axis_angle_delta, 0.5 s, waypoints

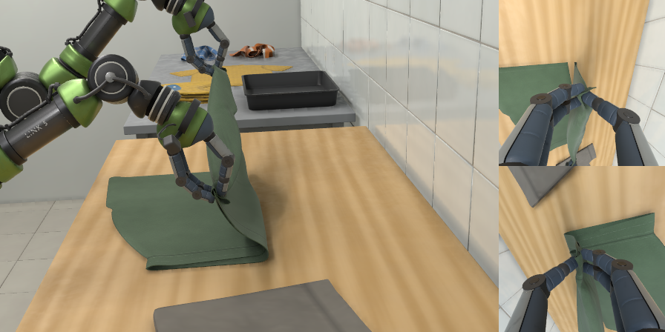R 694 -122 123, 34 1 -94, -93 14 -33, 1, tips 0 -12 145, 12 6 146, -12 6 146. L 697 310 249, 34 1 -94, 94 -9 34, 0, tips 0 8 143, 12 -5 145, -12 -6 146. Base. Camera 735 -1158 500, 2 95 -31, 100 -3 -5

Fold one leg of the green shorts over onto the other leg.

right position: -1.3 0.0 -1.1; rotation: -0.03 -0.98 0.21 4.5; gripper: 0.0; thumb: 0.0 2.6 -1.4; index: 0.0 -2.1 -1.1; middle: 0.0 -2.0 -1.0
left position: -3.7 -0.1 -3.0; rotation: 0.01 -0.97 0.25 4.1; thumb: 0.0 -2.0 -1.1; index: 0.0 1.7 -0.9; middle: 0.0 2.0 -1.0
base: 0.0 0.0 0.0
